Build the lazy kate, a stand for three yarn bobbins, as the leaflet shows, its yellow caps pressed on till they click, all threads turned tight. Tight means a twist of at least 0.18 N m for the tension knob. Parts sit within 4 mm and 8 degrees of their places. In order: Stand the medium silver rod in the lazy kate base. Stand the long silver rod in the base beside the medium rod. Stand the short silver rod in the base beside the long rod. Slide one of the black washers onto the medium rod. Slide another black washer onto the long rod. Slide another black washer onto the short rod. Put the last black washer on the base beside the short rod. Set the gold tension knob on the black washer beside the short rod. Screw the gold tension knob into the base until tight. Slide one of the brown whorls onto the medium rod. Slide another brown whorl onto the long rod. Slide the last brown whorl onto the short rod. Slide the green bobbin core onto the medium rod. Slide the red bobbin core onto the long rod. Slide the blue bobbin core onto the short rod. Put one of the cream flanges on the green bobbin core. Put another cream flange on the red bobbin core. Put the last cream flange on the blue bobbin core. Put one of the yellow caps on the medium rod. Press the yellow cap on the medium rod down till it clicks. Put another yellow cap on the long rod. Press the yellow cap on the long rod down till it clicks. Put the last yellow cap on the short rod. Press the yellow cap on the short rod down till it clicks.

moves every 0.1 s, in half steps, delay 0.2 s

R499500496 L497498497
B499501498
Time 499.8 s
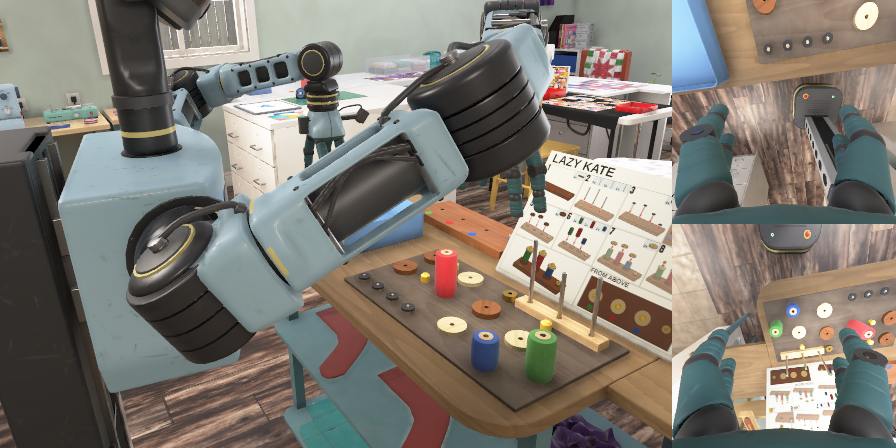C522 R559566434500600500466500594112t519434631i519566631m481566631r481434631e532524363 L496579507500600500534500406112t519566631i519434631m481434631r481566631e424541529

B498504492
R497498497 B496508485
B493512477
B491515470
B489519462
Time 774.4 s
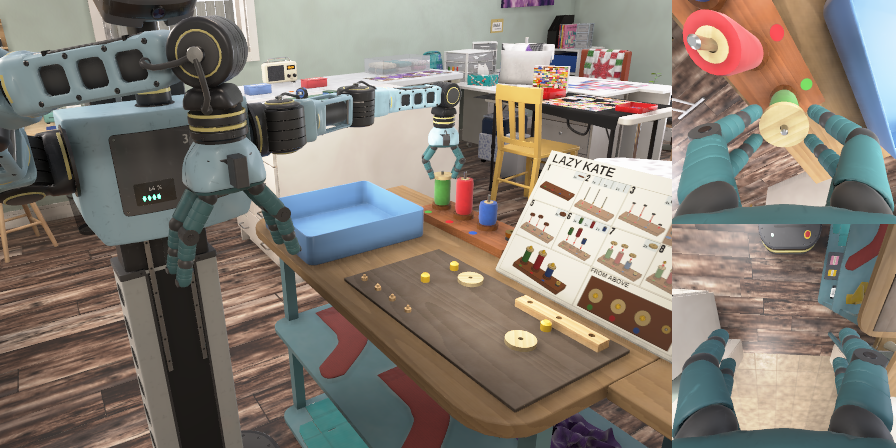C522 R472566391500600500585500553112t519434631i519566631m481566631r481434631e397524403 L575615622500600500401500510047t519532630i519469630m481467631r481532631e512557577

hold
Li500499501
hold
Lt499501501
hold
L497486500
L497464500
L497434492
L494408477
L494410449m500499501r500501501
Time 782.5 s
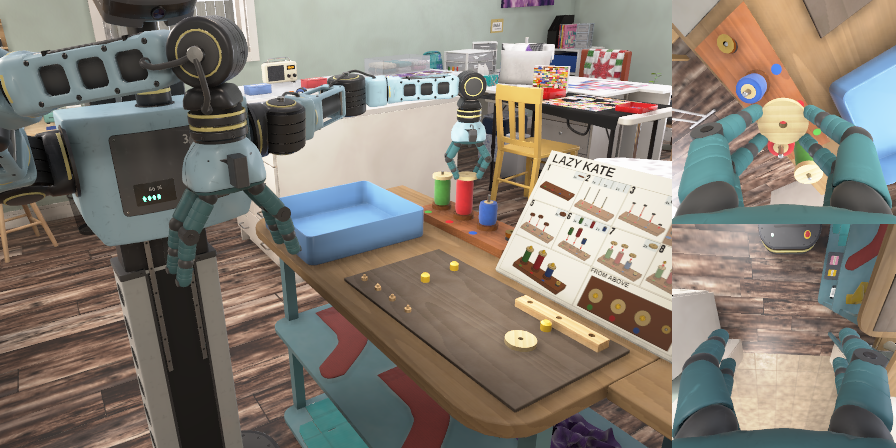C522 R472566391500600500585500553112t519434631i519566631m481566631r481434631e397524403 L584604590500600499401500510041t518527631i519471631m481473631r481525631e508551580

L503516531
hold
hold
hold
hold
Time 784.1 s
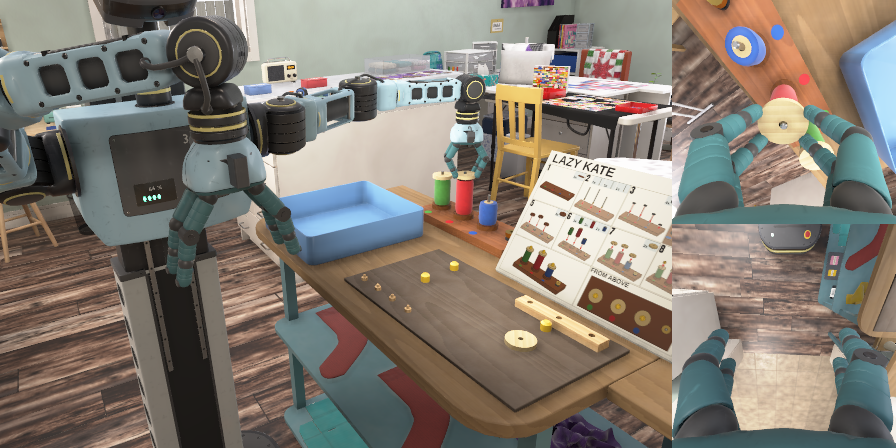C522 R472566391500600500585500553112t519434631i519566631m481566631r481434631e397524403 L586610602500600500401500510041t518527631i519470631m481473631r481525631e514553576

Lt500505500i500495500m500495500r500505500
Lt500506500i500494500m500493500r500508500
Lt500504500i500498500m500495500r500506500
hold
hold
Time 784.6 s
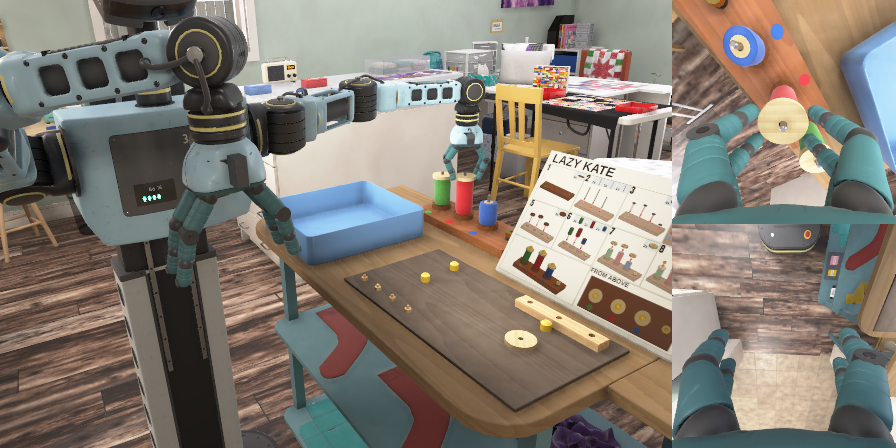C522 R472566391500600500585500553112t519434631i519566631m481566631r481434631e397524403 L586610602500600500401500510052t518533631i519465631m481468631r481532631e514554576

hold
L496482487r500501500
L496470470
L494478438500502500500
L493498405500504500500
L492516381
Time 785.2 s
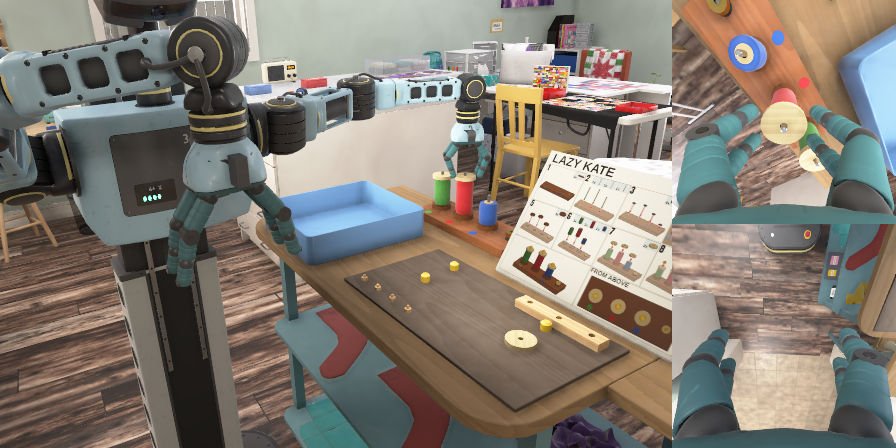C522 R472566391500600500585500553112t519434631i519566631m481566631r481434631e397524403 L586607599500600500401500510053t518534631i519465631m481466631r481534631e512553577

L492524370499504501500
L493528366497504500500
L493528366497506500500
L492526367
L492526367497506500500
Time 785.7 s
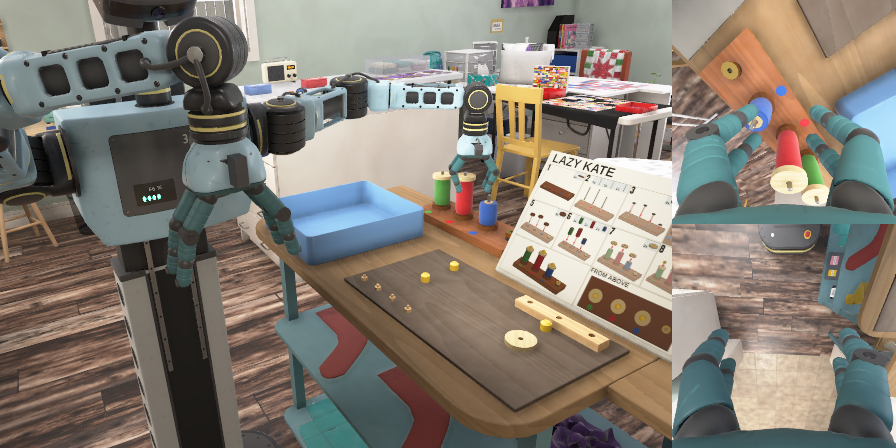C522 R472566391500600500585500553112t519434631i519566631m481566631r481434631e397524403 L585611574501600501401500513053t518534631i519465631m481466631r481534631e508552580

L492526367
L493526366497506500500
L493526366
L494526367499506501500e551514460
L493528368e554518455
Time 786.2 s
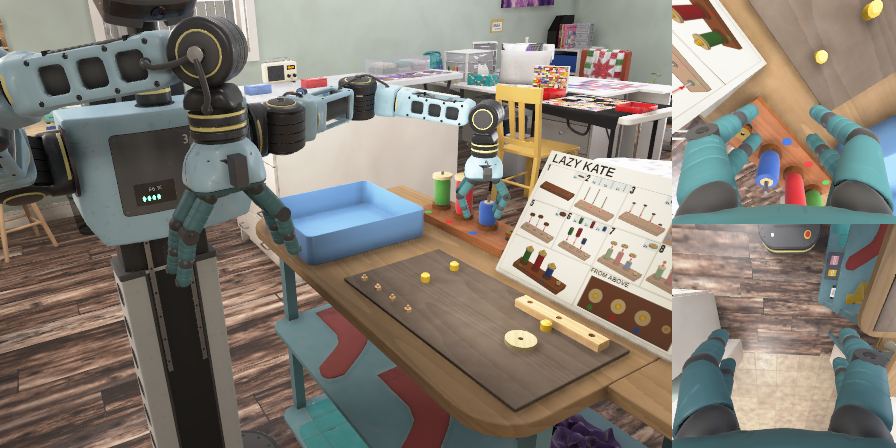C522 R472566391500600500585500553112t519434631i519566631m481566631r481434631e397524403 L584617545501600501401500517053t518534631i519465631m481466631r481534631e513552577

L493526368497504500500
L493526368497504500500
L493526368497506500500
L493526368499506499500
L493524368
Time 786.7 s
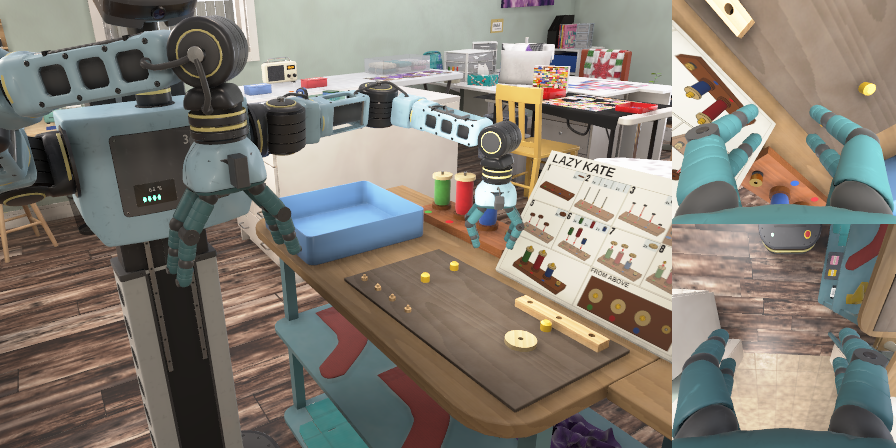C522 R472566391500600500585500553112t519434631i519566631m481566631r481434631e397524403 L583623517500600501402500520053t518534631i519465631m481466631r481534631e524555567

L493524368499504499500
L493524368499504499500
L493526368499506499500
L492526370499506499500
L493524371
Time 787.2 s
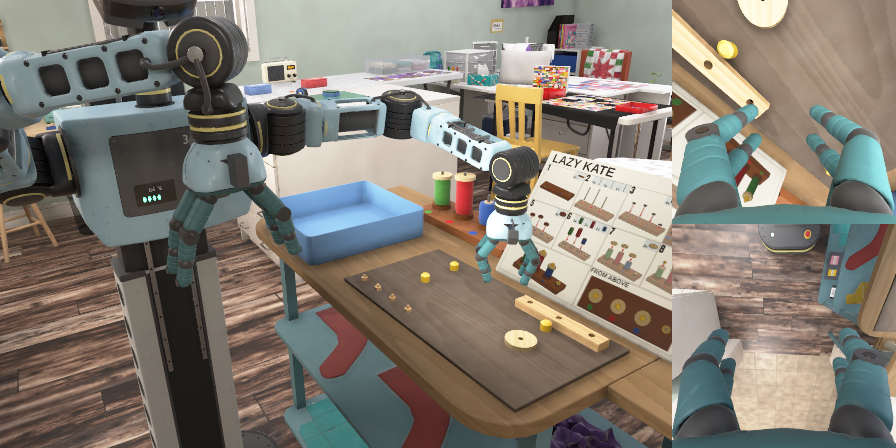C522 R472566391500600500585500553112t519434631i519566631m481566631r481434631e397524403 L582629488500600501403500523053t518534631i519465631m481466631r481534631e536558550

L493524377499504499500
L493518397499504499500e514512401
L494514421
L496506453
hold
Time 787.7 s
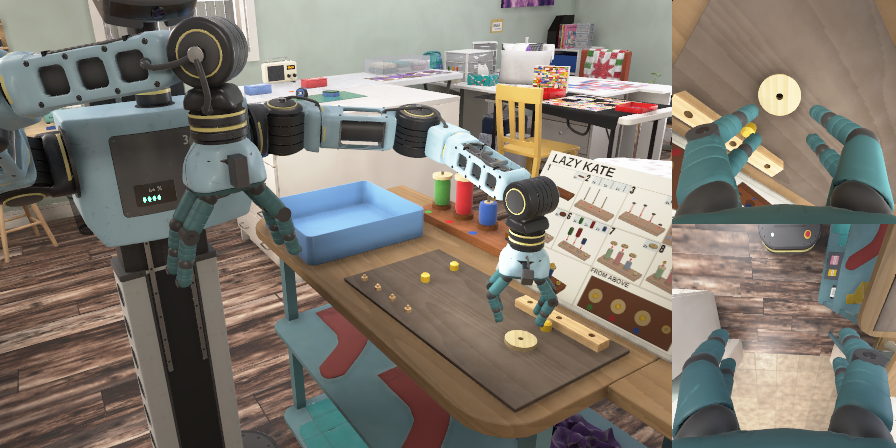C522 R472566391500600500585500553112t519434631i519566631m481566631r481434631e397523403 L581635462499600501404499526053t518534631i519465631m481466631r481534631e541562527

L497498494
hold
hold
hold
hold
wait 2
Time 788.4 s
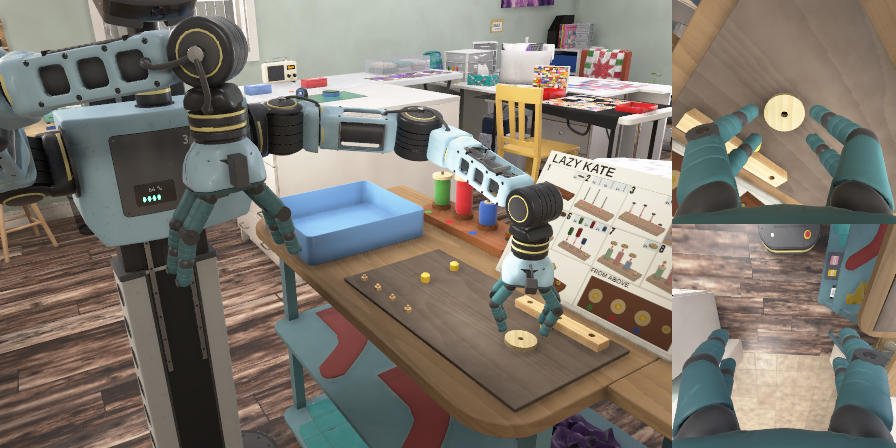C522 R472566391500600500585500553112t519434631i519566631m481566631r481434631e397523403 L581636458500600500404500527053t518534631i519465631m481466631r481534631e542563522

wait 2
L499516501
L497532503
L497544503
L499544501
L497530500
hold
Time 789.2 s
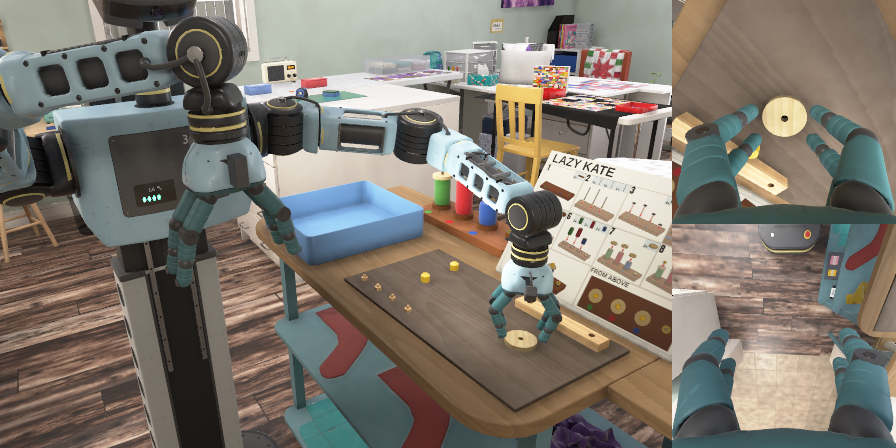C522 R472566391500600500585500553112t519434631i519566631m481566631r481434631e397523403 L581640458500600500404500527053t518534631i519465631m481466631r481534631e541564521

hold
Lt500495500i500505500m500505500r500495500
hold
Lt500495500i500505500r500495500
Lt500495500i500505500m500505500r500495500
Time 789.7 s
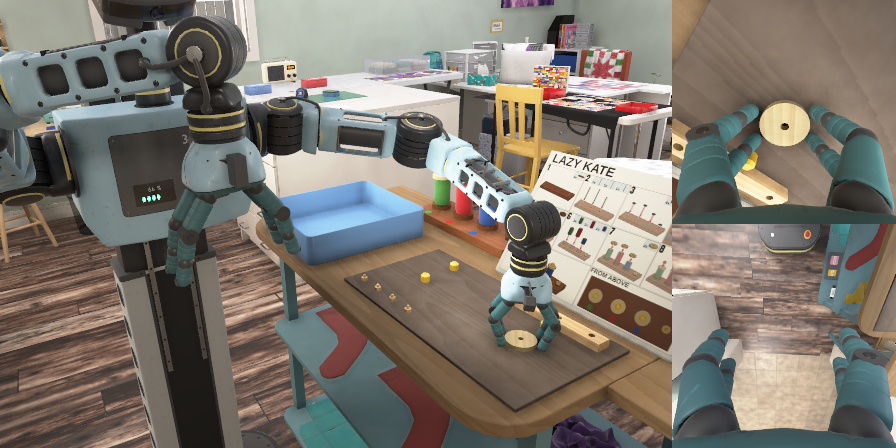C522 R472566391500600500585500553112t519434631i519566631m481566631r481434631e397523403 L581644458500600500404500527051t518534631i519466631m481466631r481534631e541566520

Lt500495500i500505500m500505500r500495500
Li500505500m500505500r500495500
Li500503499m500503499r500497499
Lt500496499i500506499m500505499r500494499
Lr500495499
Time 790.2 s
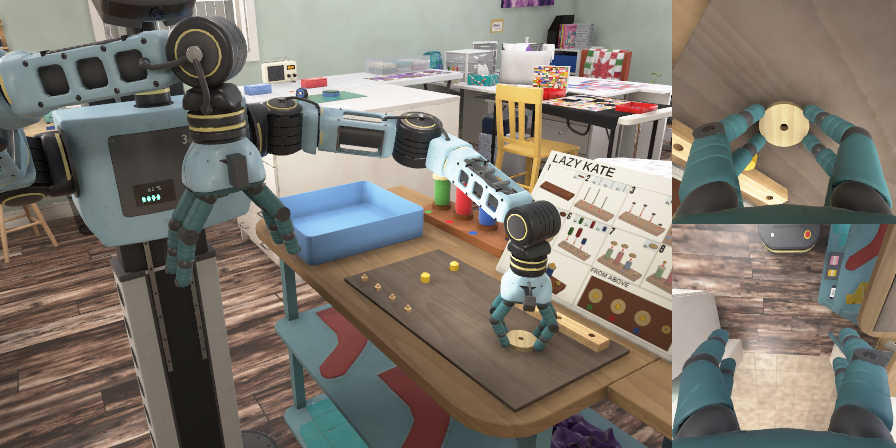C522 R472566391500600500585500553112t519434631i519566631m481566631r481434631e397523403 L581644458500600500404500527039t518528631i519472631m481472631r481529631e541566520

Li500505499
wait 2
L499480504
L499456513
L503432540
L504422569
L508428599
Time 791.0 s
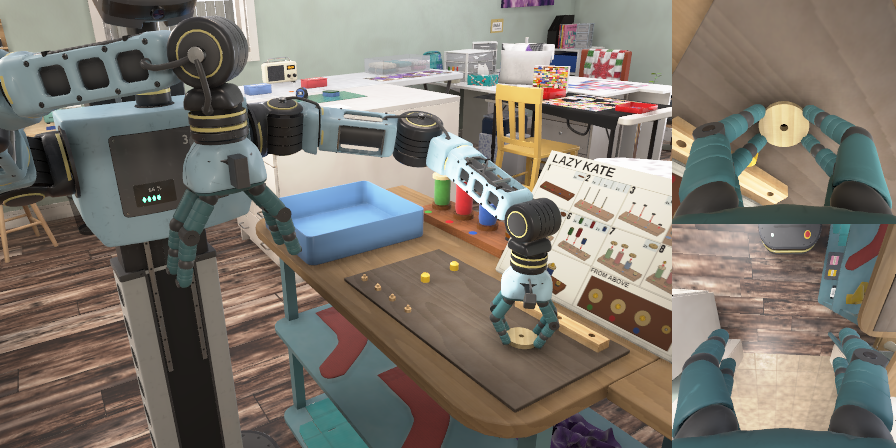C522 R472566391500600500585500553112t519434631i519566631m481566631r481434631e397523403 L581641458500600500404500527038t518527631i519473631m481472631r481528631e541565521

L511440616501498501500
L514450624
L514454627501496501500
L514454627
L513454629
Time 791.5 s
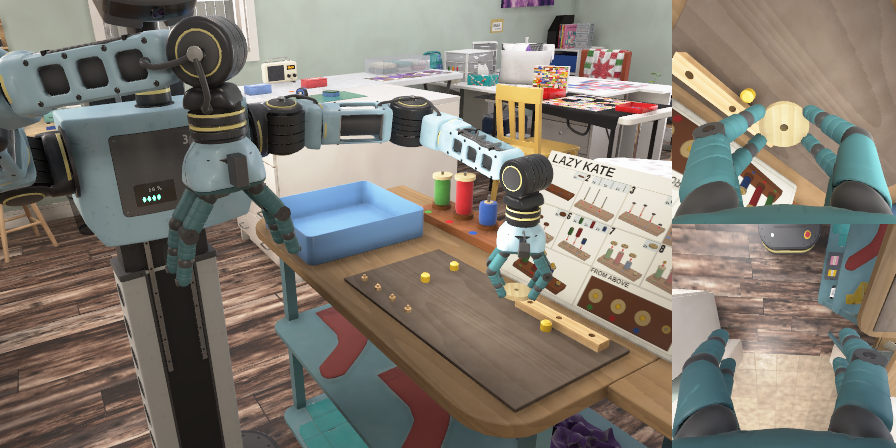C522 R472566391500600500585500553112t519434631i519566631m481566631r481434631e397523403 L584627478501600500403501526038t518527631i519473631m481472631r481528631e539559540

L514452630501498501500
L514454630
L514454630501496501500e462494561
L513454629e463498554
L513454629e462502547
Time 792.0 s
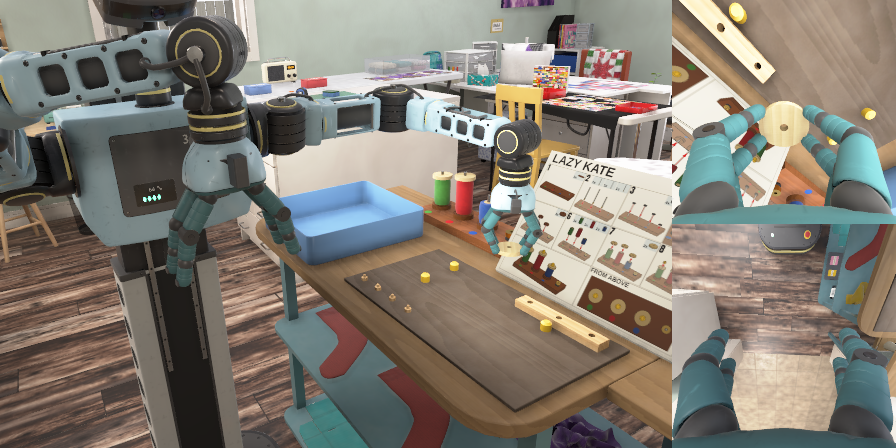C522 R472566391500600500585500553112t519434631i519566631m481566631r481434631e397523403 L588618505500600500403500524038t518527631i519473631m481472631r481528631e531556558

L513454629500498500500
L514456630
L514456630503496500500
L514454627
L514454627503496500500
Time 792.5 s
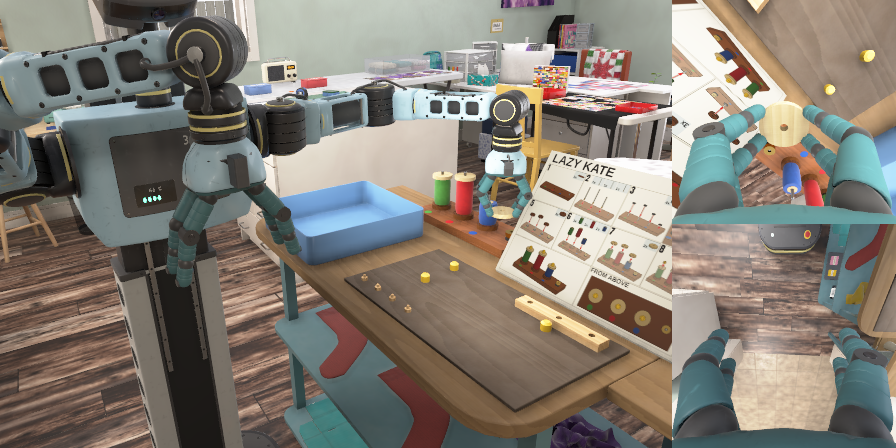C522 R472566391500600500585500553112t519434631i519566631m481566631r481434631e397524403 L591608533500600499403500523038t518527631i519473631m481472631r481528631e523555568

L514454627
L513458629
L513472629501498499500
L511494624
L510536603503498500500
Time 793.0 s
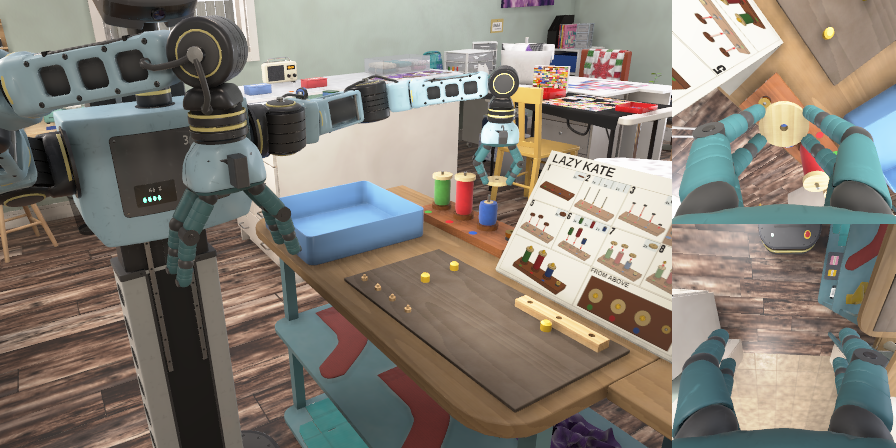C522 R472566391500600500585500553112t519434631i519566631m481566631r481434631e397524403 L595599560500600499402500521038t518527631i519473631m481472631r481528631e520554571

L507572575503498500500
L503582542
L500572520
L497544506
L496520501
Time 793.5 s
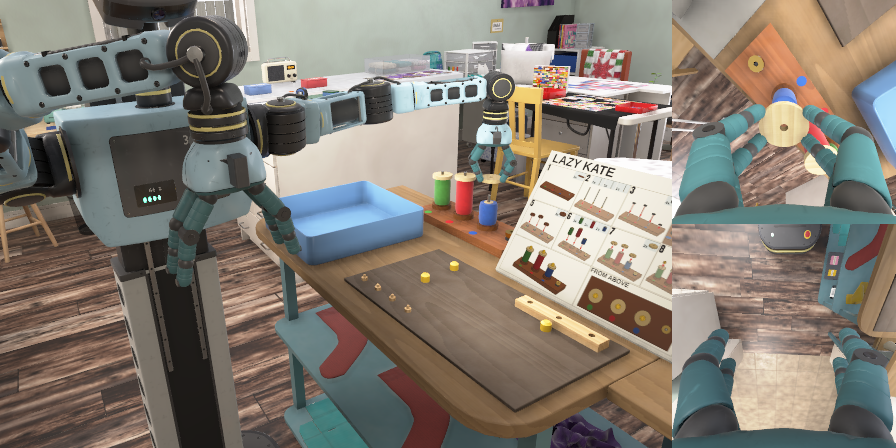C522 R472566391500600500585500553112t519434631i519566631m481566631r481434631e397524403 L598607580499600499402499519038t518527631i519473631m481472631r481528631e522555569

hold
hold
hold
hold
hold
hold
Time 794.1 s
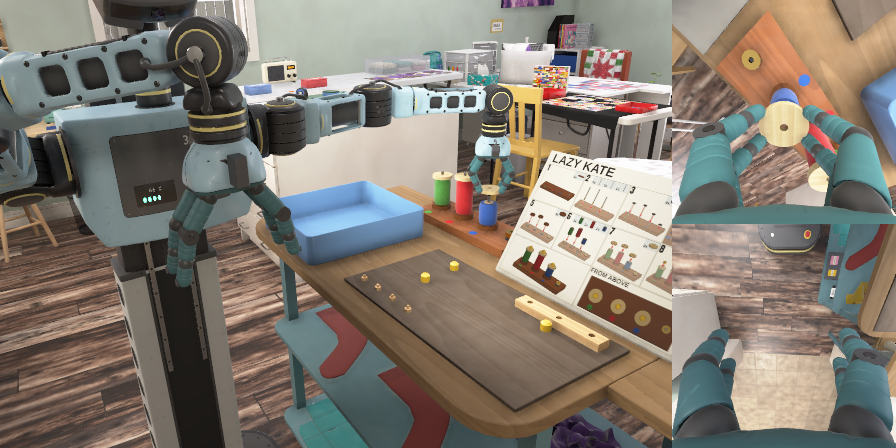C522 R472566391500600500585500553112t519434631i519566631m481566631r481434631e397524403 L598613581500600500402500519038t518527631i519473631m481472631r481528631e522556570

L497506500
L494514500
L496522499
L496522499
L497524500
L497524500t500498499i500504499m500503499r500497499
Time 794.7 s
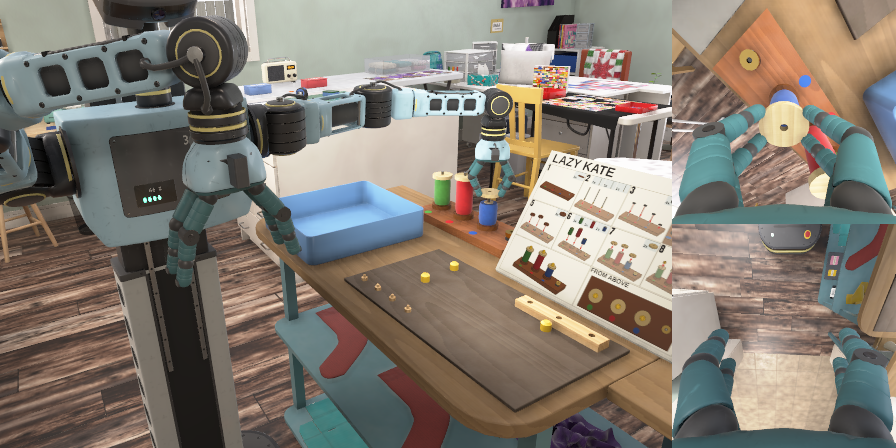C522 R472566391500600500585500553112t519434631i519566631m481566631r481434631e397524403 L597616581500600500402499519038t518527631i519473631m481472631r481528631e522556570

L496518501t500499500i500501500m500501500r500499500
Lt500501500i500499500m500499500r500501500
Lt500503500i500497500m500497500r500503500
Lt500505500i500495500m500495500r500505500
Lt500506500i500494500m500494500r500506500
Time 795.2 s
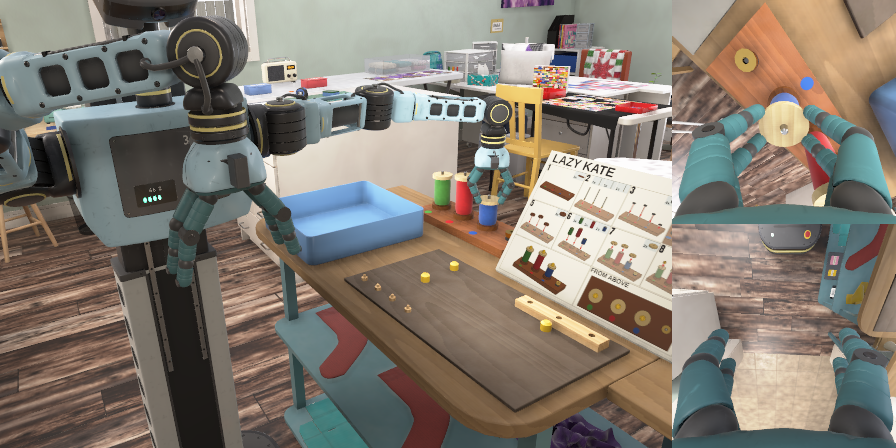C522 R472566391500600500585500553112t519434631i519566631m481566631r481434631e397524403 L598620581500600500402500519040t518528631i519472631m481471631r481529631e522557569

Lt500504500m500496500r500504500
Lr500502500
Li500499500
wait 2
L494478494501500499500
L489460486t500494500i500506500m500506500r500494500e487496516
L470460462508500497500t500498500i500503500m500503500r500497500e463494534
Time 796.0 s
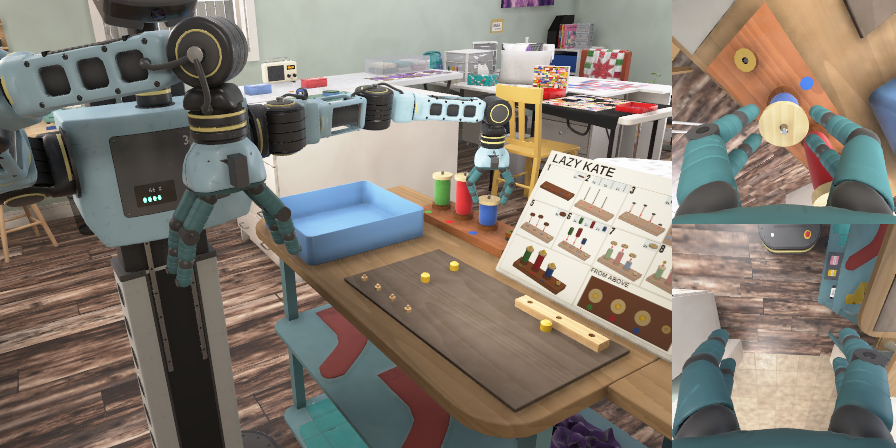C522 R472566391500600500585500553112t519434631i519566631m481566631r481434631e397524403 L597620581500600500402500519052t518534631i519466631m481466631r481534631e522557569

L452478435516500496500t500496499i500506499m500506499r500494499e452496542
L436500414521500496500t500495500i500505500m500505500r500495500
L429518401524500496500i500505500
L428530397524498496500t500496501i500504501m500504501r500496501
L426536395523498497500t500499500i500502500m500502500r500498500
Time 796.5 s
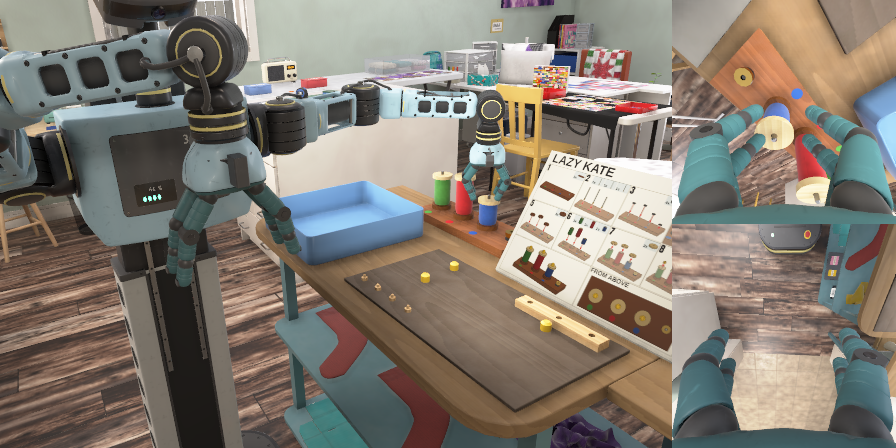C522 R472566391500600500585500553112t519434631i519566631m481566631r481434631e397524403 L591615572502600509402501519041t518529630i519472631m481472631r481528631e514556576

L426536395523500497500t500496499i500506499m500506499r500494499
L425536397523500497500t500498499i500503499m500503499r500497499e516498490
L428538400520500497500t500497500i500505499m500505499r500495499
L434540408520500497500t500500501i500502500m500502500r500498500
L451546434516500499500i500498501m500498501r500502501
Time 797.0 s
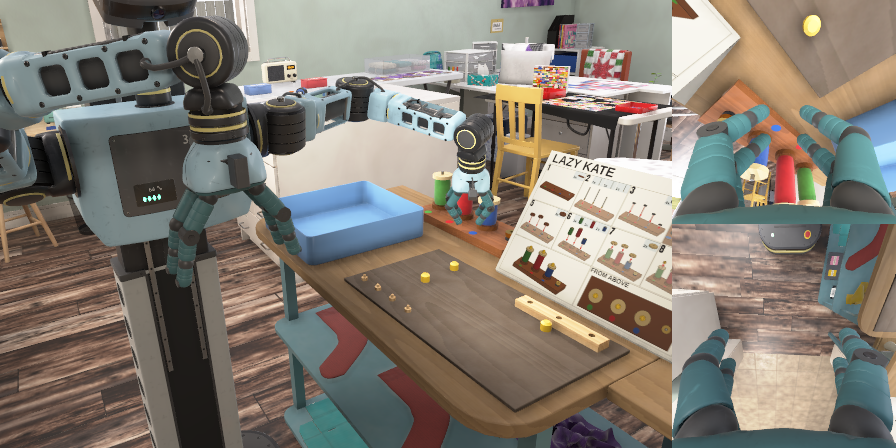C522 R472566391500600500585500553112t519434631i519566631m481566631r481434631e397524403 L576622550506596527402501519029t518523630i519478630m481477630r481523630e511553578

L469546460
L484534482
Lm500499500r500501500
hold
hold
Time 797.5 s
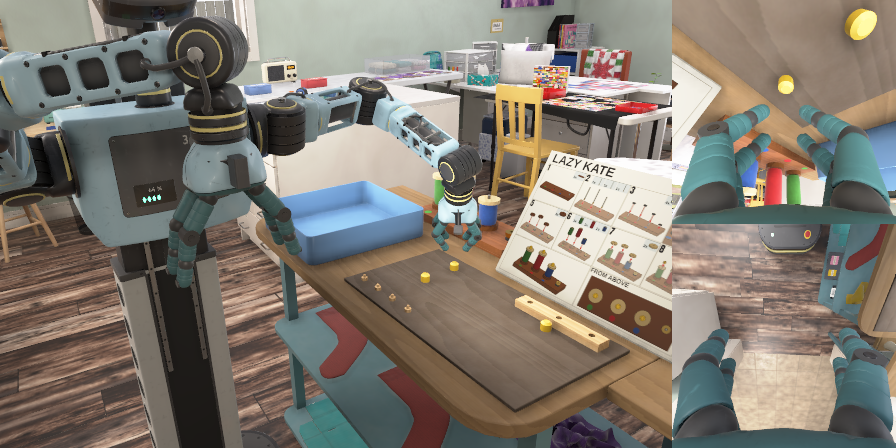C522 R472566391500600500585500553112t519434631i519566631m481566631r481434631e397524403 L567631537507592537402500519030t518523631i519477631m481477631r481523631e518554573

hold
hold
hold
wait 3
L499516501
L499534501
